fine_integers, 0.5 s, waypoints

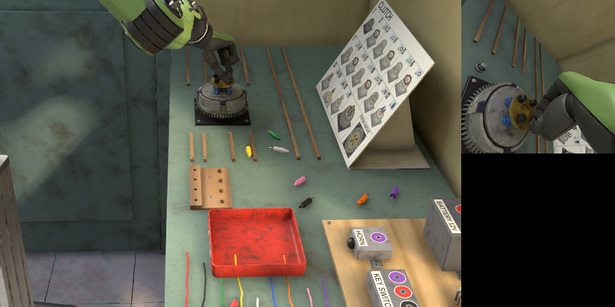R 384 -515 109, -10 -42 -90, 95 -31 4, 0, tips 15 36 123, 17 57 125, 6 45 62, -10 43 55. Base. Camera -1110 -671 814, 85 8 -53, 11 -99 3
38426,-51521,10895,22784,16375,-4807,4,1541,3588,12349,1650,5660,12485,642,4523,6237,-1002,4299,5532,0,0,0

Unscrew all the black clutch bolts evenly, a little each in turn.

38431,-51509,11103,22818,16377,-4807,0,1628,4266,12159,1722,5066,12292,638,4526,6230,-998,4219,5595,1,0,0
